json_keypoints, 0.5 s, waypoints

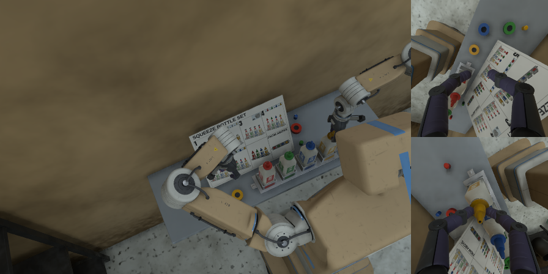R 321 -150 983, -1 2 -100, -87 50 2, 18, tips 0 -17 146, 0 17 147. L 332 305 1060, 0 0 -100, 87 50 0, 28, tips 0 22 146, 0 -22 146. Base. Camera -113 416 2286, 45 -7 -89, -40 -91 -13
{"right": {"points": [322.5, -152.6, 1103.0, 337.8, -159.6, 982.7, 304.8, -140.7, 983.4], "thumb": [0.0, -17.2, 145.7], "index": [0.0, 17.5, 146.6]}, "left": {"points": [332.6, 305.3, 1180.0, 353.0, 317.0, 1060.0, 311.8, 293.1, 1060.1], "thumb": [0.0, 22.2, 145.7], "index": [0.0, -22.0, 146.5]}, "base": [0.0, 0.0, 0.000]}

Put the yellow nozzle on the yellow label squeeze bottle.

{"right": {"points": [322.1, -152.9, 1102.5, 341.8, -162.3, 982.1, 300.4, -138.5, 983.0], "thumb": [0.0, -22.6, 146.0], "index": [0.0, 21.3, 146.8]}, "left": {"points": [332.7, 305.3, 1180.0, 353.2, 317.2, 1059.9, 311.7, 293.1, 1060.0], "index": [0.0, -22.0, 146.4]}}
